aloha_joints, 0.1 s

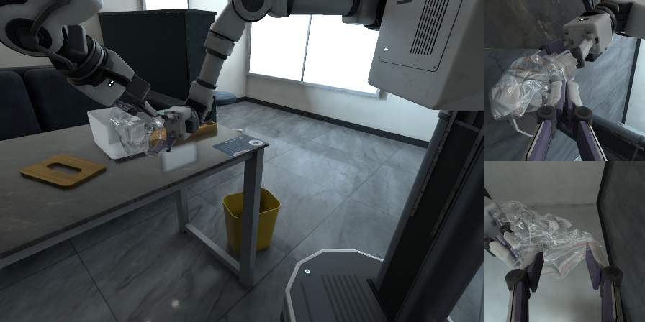R joints 95 -9 74 113 -82 -71, 647 37 886, 27 96 0, 0 0 -100, 47. L joints 108 -4 52 44 -80 -53, 648 66 951, -31 -64 -70, -50 -52 70, 2. Torso joints 659. Camera 479 547 1096, -3 -89 -45, -100 2 4
[1.889, -0.073, 0.916, 0.760, -1.399, -0.919, 0.02, 1.654, -0.153, 1.284, 1.977, -1.429, -1.234, 0.49, 0.659]

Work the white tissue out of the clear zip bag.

[1.889, -0.073, 0.916, 0.760, -1.399, -0.919, 0.00, 1.665, -0.122, 1.319, 1.952, -1.454, -1.255, 0.53, 0.659]
